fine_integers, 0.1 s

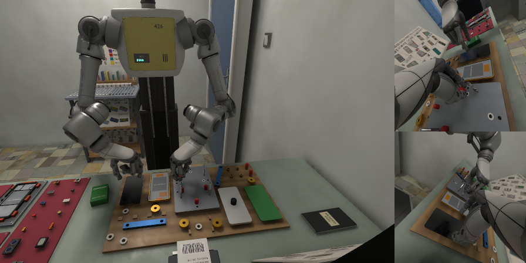R 492 -96 79, 0 2 -100, 6 100 2, 33, tips 13 16 134, 16 85 136, 6 47 80, -11 43 71. L 497 92 60, 3 -5 -100, -50 86 -6, 5, tips 17 -40 134, 26 -60 136, 7 -61 135, -11 -47 60. Base. Camera 1088 63 544, -88 14 -45, 15 99 1
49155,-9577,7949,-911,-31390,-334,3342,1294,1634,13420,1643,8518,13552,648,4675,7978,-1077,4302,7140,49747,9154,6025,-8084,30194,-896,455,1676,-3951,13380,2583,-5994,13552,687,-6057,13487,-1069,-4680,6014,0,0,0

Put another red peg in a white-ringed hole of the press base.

49169,-9583,7942,-910,-31387,-327,3309,1280,1644,13421,1626,8457,13475,647,4674,7966,-1078,4294,7139,49730,9227,5546,-8094,30172,-925,0,1833,-5232,12957,2413,-5260,13285,653,-5567,13254,-1067,-4618,6024,3,-4,-2
